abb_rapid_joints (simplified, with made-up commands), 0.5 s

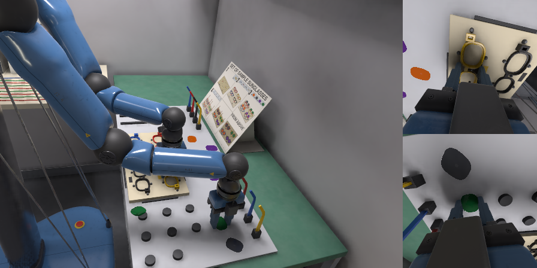R joints 19 26 67 0 -93 67, 564 -383 822, 0 0 -100, -100 -7 0, 38. L joints -45 28 67 0 -95 -45, 451 -154 837, 0 -1 -100, -100 0 0, 40. Torso joints 708. Base. Camera 253 -875 1503, 32 78 -54, 95 -30 13
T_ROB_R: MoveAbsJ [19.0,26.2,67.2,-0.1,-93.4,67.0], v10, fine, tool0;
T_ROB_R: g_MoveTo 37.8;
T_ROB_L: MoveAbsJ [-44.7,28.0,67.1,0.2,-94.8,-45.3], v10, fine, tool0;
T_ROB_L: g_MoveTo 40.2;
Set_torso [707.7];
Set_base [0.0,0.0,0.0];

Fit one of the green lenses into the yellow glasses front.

T_ROB_R: MoveAbsJ [18.9,26.1,67.4,-0.1,-93.4,67.1], v10, fine, tool0;
T_ROB_R: g_MoveTo 27.8;
T_ROB_L: MoveAbsJ [-44.5,28.0,67.4,0.4,-95.1,-45.4], v10, fine, tool0;
T_ROB_L: g_MoveTo 58.2;
Set_base [0.1,-0.1,0.0];
